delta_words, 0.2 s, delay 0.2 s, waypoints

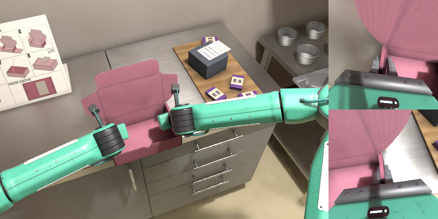R -13 757 606, -21 74 64, 94 -3 34, 9. L -216 748 537, -21 73 64, 94 -2 33, 21. Base. Camera 786, -3 76 64, 100 4 0

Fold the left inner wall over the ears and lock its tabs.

R right 1 down 13 away 2 tipright 1 close 2 L left 5 down 5 near 1 tipnear 2 tipleft 2 close 11 B500500500
